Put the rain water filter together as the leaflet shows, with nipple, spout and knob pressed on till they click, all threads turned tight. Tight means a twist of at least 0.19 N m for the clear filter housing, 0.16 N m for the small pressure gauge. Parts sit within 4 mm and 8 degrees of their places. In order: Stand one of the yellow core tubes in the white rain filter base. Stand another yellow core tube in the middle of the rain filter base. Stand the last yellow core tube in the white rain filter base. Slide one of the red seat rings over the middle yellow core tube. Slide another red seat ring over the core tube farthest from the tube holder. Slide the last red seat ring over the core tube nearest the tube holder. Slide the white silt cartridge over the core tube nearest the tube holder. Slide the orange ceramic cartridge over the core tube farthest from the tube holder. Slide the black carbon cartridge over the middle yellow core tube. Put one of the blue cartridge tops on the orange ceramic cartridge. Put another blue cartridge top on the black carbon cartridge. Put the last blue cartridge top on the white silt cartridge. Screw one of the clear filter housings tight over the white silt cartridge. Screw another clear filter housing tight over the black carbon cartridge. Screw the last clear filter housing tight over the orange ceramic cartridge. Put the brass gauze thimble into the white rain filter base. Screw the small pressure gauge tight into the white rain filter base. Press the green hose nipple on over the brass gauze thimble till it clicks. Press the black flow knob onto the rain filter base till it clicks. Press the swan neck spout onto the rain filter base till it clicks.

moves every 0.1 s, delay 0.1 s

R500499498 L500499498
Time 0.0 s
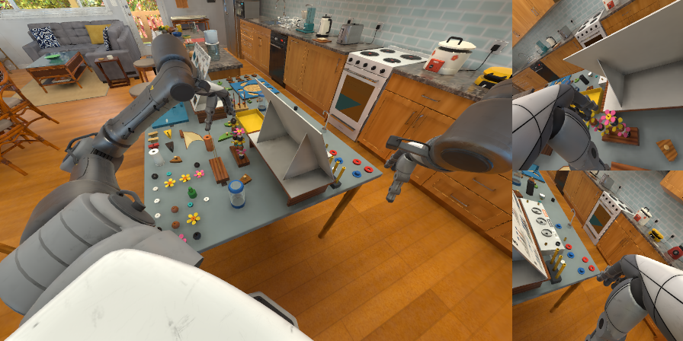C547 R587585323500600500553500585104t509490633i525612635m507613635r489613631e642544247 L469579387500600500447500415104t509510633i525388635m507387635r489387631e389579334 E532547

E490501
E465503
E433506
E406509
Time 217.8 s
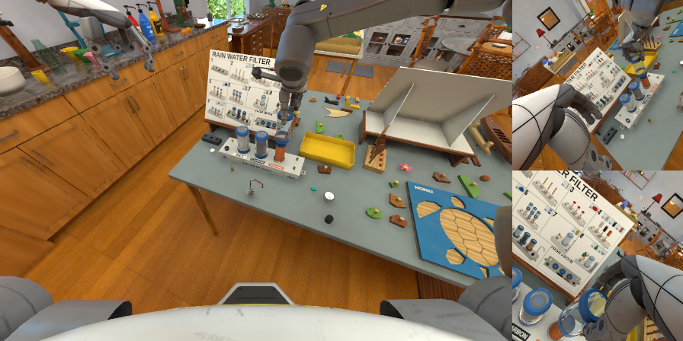C550 R525581382499600500534500594051t513517634i526584635m507584635r489546560e588496319 L424539364500600500430500429061t512488634i526410635m506410635r489457571e362502272 E500550

R501511498499500502500t501517498
R501518499t501517498
R501526499t501517497
R501532499t501517497
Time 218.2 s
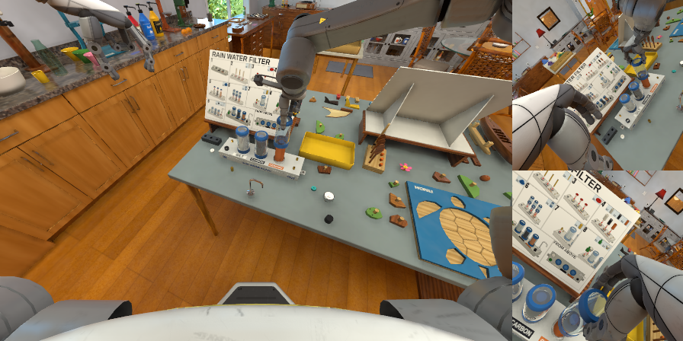C550 R525588382497600499534502594051t513517634i526584635m507584635r489546560e589499321 L424539364500600500430500429061t512488634i526410635m506410635r489457571e362502272 E500550

R501533499t501517497
R501531498t501517497
R501526498t501517497
R501518499t501517497e494510506
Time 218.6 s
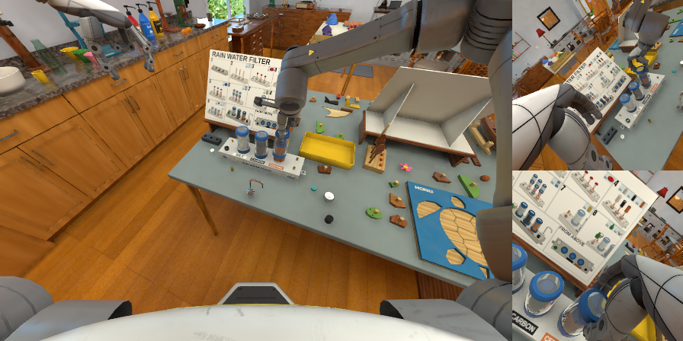C550 R525602381497600498534503594051t513517634i526584635m507584635r489546560e587506325 L424539364500600500430500429061t512488634i526410635m506410635r489457571e362502272 E500550

R501511499t501517498
R501506499t501517498
R502505499t501517497
R502503499t501517497
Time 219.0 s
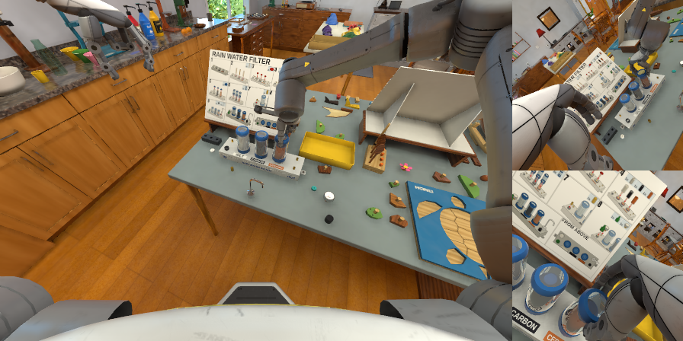C550 R525607382497600499534502594051t513517634i526584635m507584635r489546560e585509327 L424539364500600500430500429061t512488634i526410635m506410635r489457571e362501272 E500550

Rt501517497m500493499
Rt501517497
R501501499t501517497
Rt501517498
R501501498500512499500t501517498
R501500498500534497500t501517498
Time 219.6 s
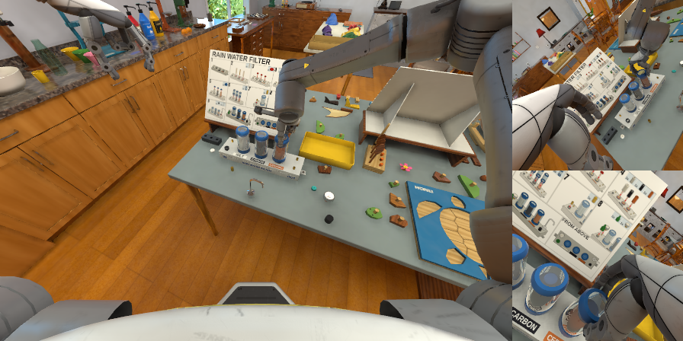C550 R525607382497600499536502593051t513517634i526584635m507584635r489546560e585509327 L424539365500600500430500429061t512488634i526410635m506410635r489457571e362501273 E500550

R500500499500550497500t501517497
R500499499500555498500t501517497
R500499499500556499500t501517497
R501499499500556499500t501517497e464526511
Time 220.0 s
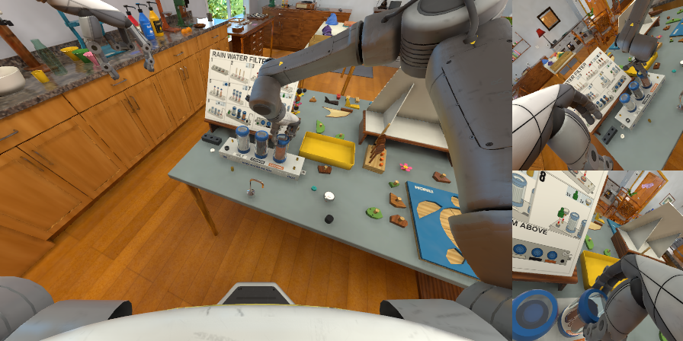C550 R525608382499600500588500547051t513517634i526584635m507584636r489546560e571513332 L424539365500600500430500429061t512488634i526410635m506410635r489457571e363501272 E500550

R501499499500544499500t501517497
R501498499500522500500t501517497
Rt501517497
Rt501517497
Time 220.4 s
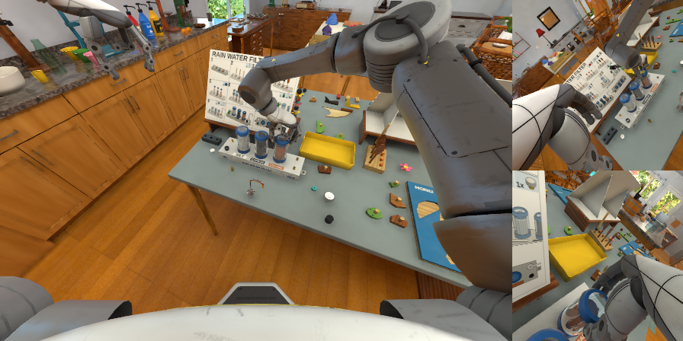C550 R525608381500600500600500499051t513517634i526584635m507584636r489546560e561521334 L425539364500600500430500429061t512488634i526410635m506410635r489457571e362501272 E500550

Rt501517497
Rt501509499i499496499m500496499
Rt500499500i500499500m500499500
Ri500501500m500501500
hold
R500497501502492497500t500500499i500501500m500501500
R499496505504479491500t500499500i500501500m500501500
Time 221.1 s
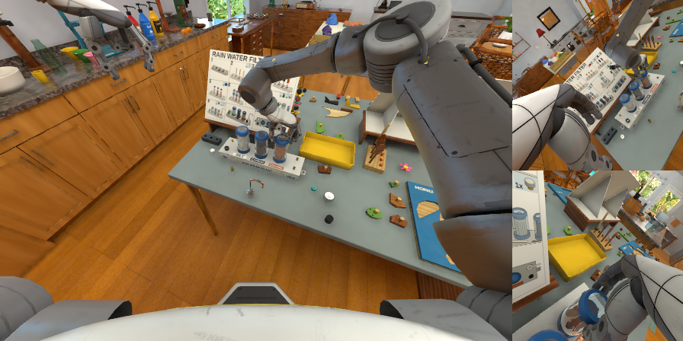C550 R525607382500600500600500499054t513515634i526585635m507585636r489546560e561521334 L425539364500600500430500429061t512488634i526410635m506410635r489457571e362501272 E500550

R498495508505469488500t499496500i500505500m500505500r500500501
R497494508505465487500t499496500m500506499r500498505
R497494507505465486500m500504499r500497507
R495494506506465487500t500499500m500501500r500498507
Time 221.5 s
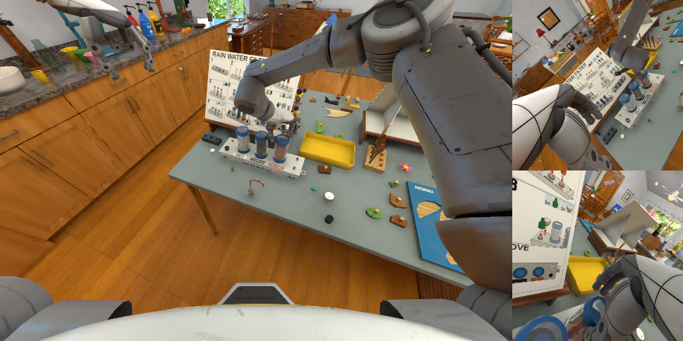C550 R525606385514599509591484538062t512511634i526589635m507590636r489546562e557515333 L425539364500600500430500429061t512488634i526410635m506410635r489457571e362501272 E500550

R499496512505473490500t500501500r500499506
R508497523502487495500t500503501
R522499526t501506501
R538501518t502510501r500500501
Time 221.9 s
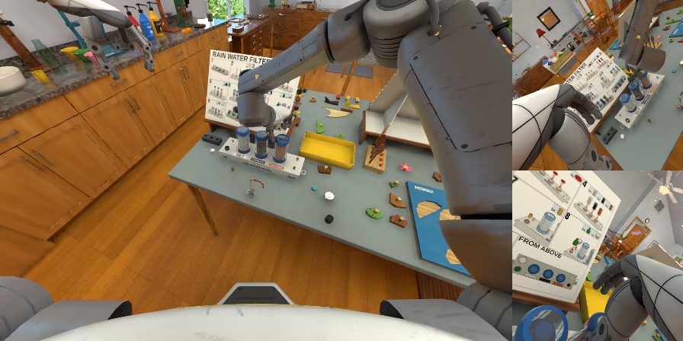C550 R524604392522595521567469567071t511503633i526590635m507591636r489543570e556510332 L425539365500600500430500429061t512488634i526410635m506410635r489457571e363501273 E500550

R545501498t502514501
R542500474t501507500
R521499461t500499500e513487494
R498500459t499496500e496490496
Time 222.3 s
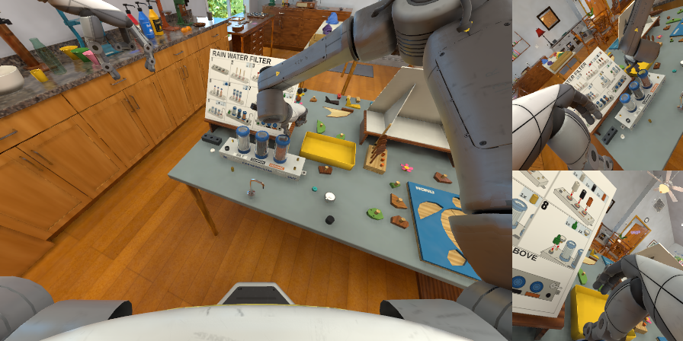C550 R538604393522595521568469566056t513518634i526590635m507591636r489543571e566508329 L425539364500600500430500429061t512488634i526410635m506410635r489457571e362501271 E500550

R478500469500500499500t499495500
R466501485t499495500
R464502503
R470502520t500499500
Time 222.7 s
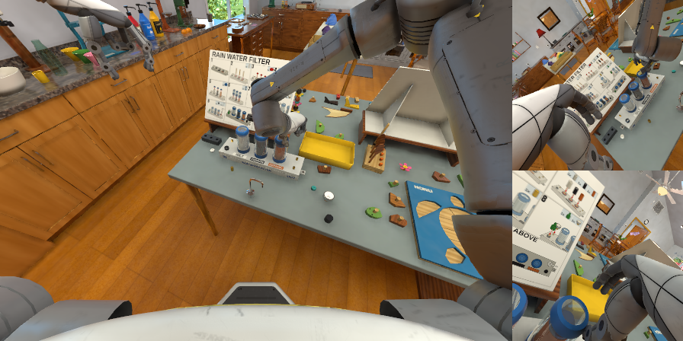C550 R532604381523595522567468567064t512511634i526590635m507591636r489543571e561505329 L424539365500600500430500429061t512488634i526410635m506410635r489457571e362502273 E500550

R485502531t501503500
R502501536t501506500
R520501531t501508500
R537501519t502511500
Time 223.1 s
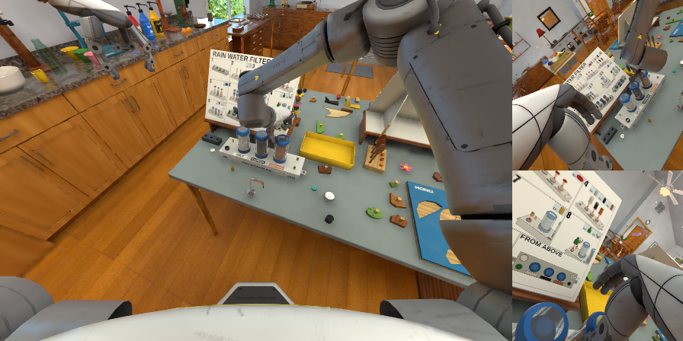C550 R524604392522595521567469567071t511503634i526590635m507591636r489543571e555510331 L425539365500600500430500429061t512488634i526410635m506410635r489457571e363501273 E500550

R544501499t502512500
R540500476t501504500
R522499463t500497500
R500500460t499495500
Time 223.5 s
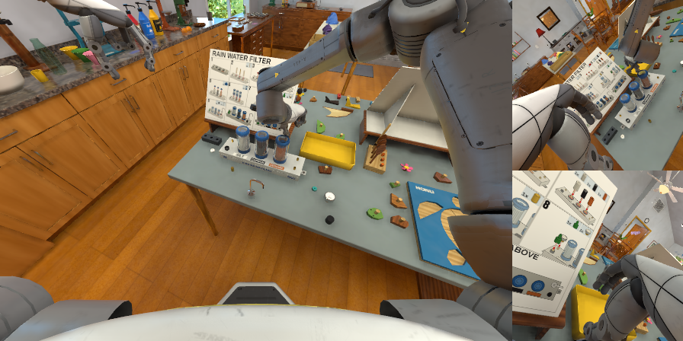C550 R538605393522595522568469567055t513519633i526590635m507591636r489543571e565508329 L425539364500600500430500429061t512488634i526410635m506410635r489457571e362501272 E500550

R480500469t499495500
R467501483t499495501
R464501500
R468501519t500498500
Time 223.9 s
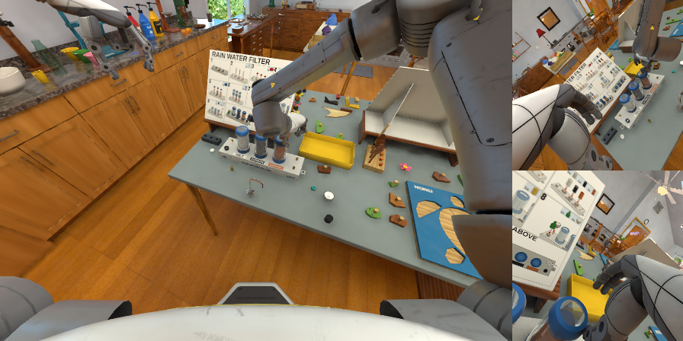C550 R533605381523595522567468567063t512511634i526590635m507591636r489543571e562505330 L424539365500600500430500429061t512488634i526410635m506410635r489457571e362502273 E500550

R483503531t500502500
R500502537t501505500
R518500532t501508501
R535500520t502511501
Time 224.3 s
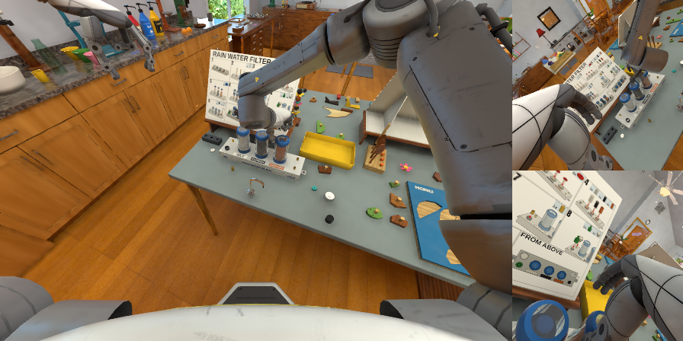C550 R524605392522595521567469567071t511503633i526590635m507591636r489543571e556511331 L425539365500600500430500429061t512488634i526410635m506410635r489457571e363501273 E500550

R543501501t502513501
R542500478t501507500
R524499464e516487494
R502500460t499495500e500489496
